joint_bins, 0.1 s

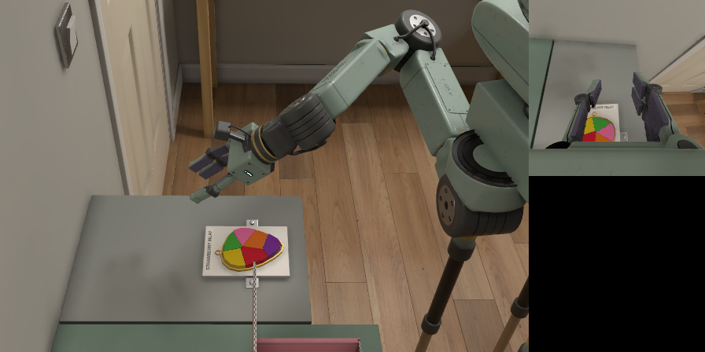R joints 97 104 -70 139 -111 76 62, 659 -194 154, 67 -30 -68, -29 -95 14, 51. Torso joints 577. Base. Camera 763 620 942, -19 -70 -69, -97 24 2

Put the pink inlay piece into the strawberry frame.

done
